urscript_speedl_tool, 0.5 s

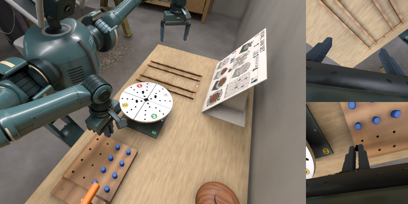R -130 527 322, 0 100 -1, -46 0 -89, 8. L 122 414 796, 1 100 1, -99 1 -15, 106. Base. Camera 617, 4 75 67, 100 -5 0

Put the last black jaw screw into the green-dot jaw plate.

speedl(in_tool([0.080, -0.176, -0.104, -0.01, 0.00, 0.27]), a=5) # right
rq_move(255) # right
speedl(in_tool([0.000, 0.000, 0.000, 0.00, 0.00, 0.00]), a=5) # left
rq_move(9) # left
set_base([0.000, 0.000, 0.000])
